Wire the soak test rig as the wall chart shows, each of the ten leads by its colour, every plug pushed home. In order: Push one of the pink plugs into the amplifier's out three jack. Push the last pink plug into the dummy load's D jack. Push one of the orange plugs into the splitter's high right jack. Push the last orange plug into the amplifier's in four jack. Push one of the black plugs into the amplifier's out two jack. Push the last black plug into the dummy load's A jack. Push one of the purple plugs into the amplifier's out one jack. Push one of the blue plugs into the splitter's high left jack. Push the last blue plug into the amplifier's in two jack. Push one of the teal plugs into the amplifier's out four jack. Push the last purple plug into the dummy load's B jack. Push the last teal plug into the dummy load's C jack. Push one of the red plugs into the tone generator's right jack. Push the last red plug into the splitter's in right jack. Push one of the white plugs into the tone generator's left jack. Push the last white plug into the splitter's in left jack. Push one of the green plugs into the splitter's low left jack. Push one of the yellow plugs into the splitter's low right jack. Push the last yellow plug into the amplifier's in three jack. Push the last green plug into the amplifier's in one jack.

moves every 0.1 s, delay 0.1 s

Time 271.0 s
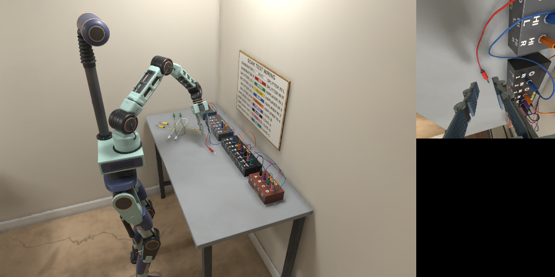C532 R498748657528584454589496546033e440631635

R502525494494496501500
R501515498498499500500
R500505499
hold
hold
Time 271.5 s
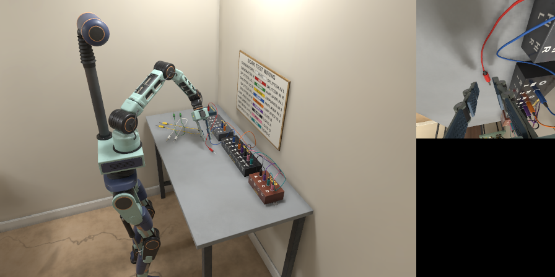C532 R498755655528582450587500549033e442636638

R507507491500498500500
R513515482500497500500
R513522481500497500500
R509525487500497500500
R505523492
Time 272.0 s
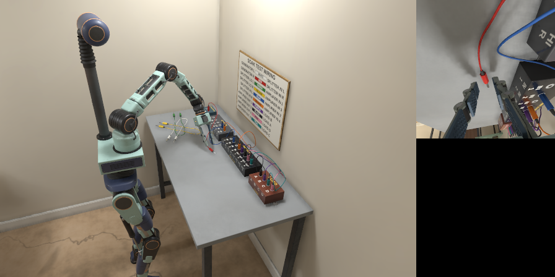C532 R503763648530582451585501553033e445639638

R502519497
R501510500
hold
R500503500501500500490
R500503500501500500490
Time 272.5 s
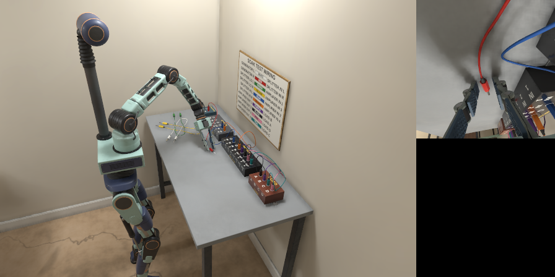C532 R504767647531582451585500553033e446642639

R500503500500500500490
R501503501500500500473
hold
hold
hold
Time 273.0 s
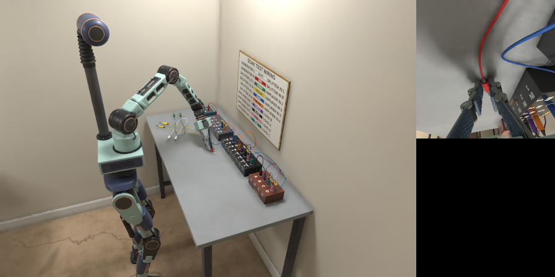C532 R504768647531581451585500553014e446643639

hold
hold
hold
R501488503501500500500
R501472506503501500500
R501460508507505498500
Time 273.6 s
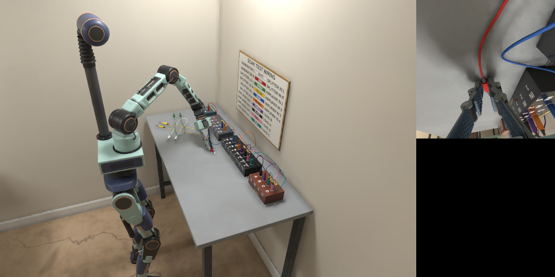C532 R504764648531582452585499553014e445638637

R500456509512510496500
R501450513517515495500
R502444517520518494500
R502443521522519493500
R502444527523519493500
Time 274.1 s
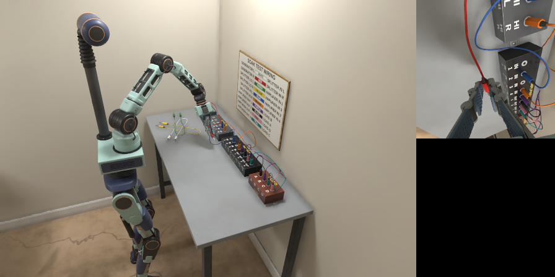C532 R505737655530591470594478527014e438616623

R502446531523519493500
R503448534523519493500
R503449535523519492500
R503450536523519492500
R502450537523519492500
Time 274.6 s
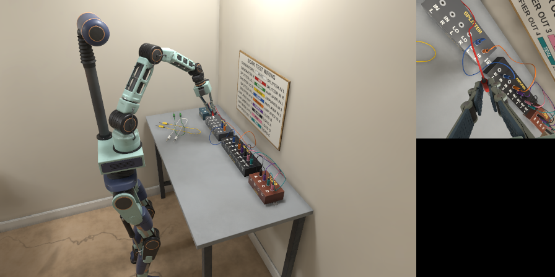C532 R506708673538592499590462479014e427604613

R503450537523519492500
R504451538523519492500
R506454540523518493500
R512459545523519492500
R520469548523519492500
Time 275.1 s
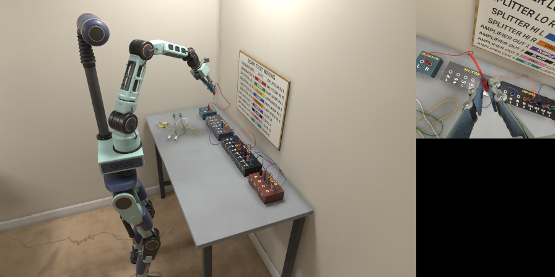C532 R509681694555581520569470434014e419602614

R527484550523519492500
R533497549523518491500
R532509543520515492500
R527518535515511494500
R522534527510507495500
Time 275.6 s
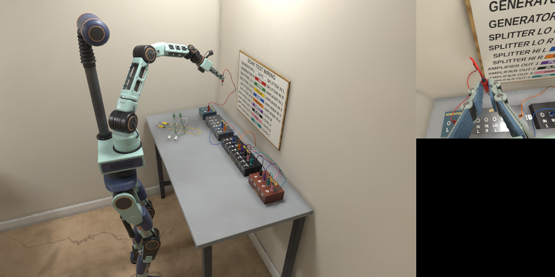C532 R523676718572564527541492409014e420613631

R517550522505504497500
R508561512
R497564502
R484561493
R473558489
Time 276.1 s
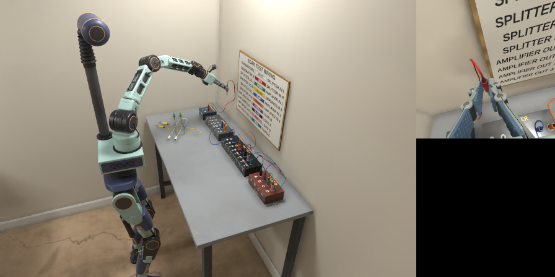C532 R529705727576558527534499406014e417633648

R464550486
R461543484
R471541488
R484541493
R495535497
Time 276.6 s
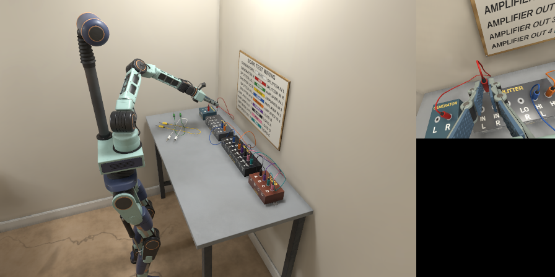C532 R512731720577558528534499406014e397645657

R498527498
R499514500
hold
hold
hold
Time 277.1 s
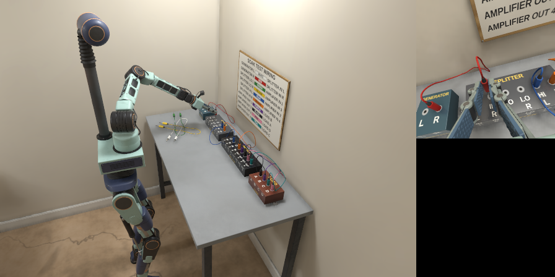C532 R511740720577558527534499406014e395651660

hold
R500503500
R500506500
R500508500
R500509500
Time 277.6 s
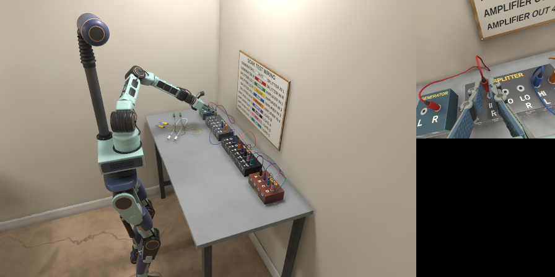C532 R511742720576558527534499406014e396652660

R500512500
R499514500
R499516500
R499518500
R499518501
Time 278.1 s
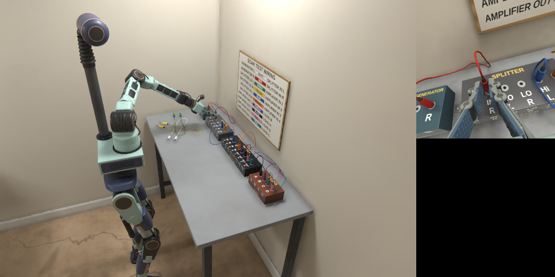C532 R511748720577558527534499406014e394658662

R499520500
R499519500
R499515500
hold
hold
